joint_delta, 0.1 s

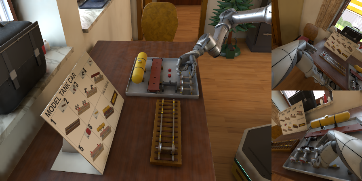R joints 18 70 -45 123 10 -31 127, 604 -250 44, 30 75 -58, 92 -39 -2, 33, tips 13 15 134, 16 82 135, 7 47 77, -11 43 69. L joints -52 101 54 135 72 -29 109, 532 350 291, 31 -76 -57, -88 -45 12, 104, tips 9 10 133, 25 -112 135, 6 -113 135, -11 -113 131. Torso joints 577. Base. Camera 1066 740 707, -15 -80 -58, -97 22 -5

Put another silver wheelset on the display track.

R501501500501501499500485t501518497i502482497m500500497r500500497 B500500500
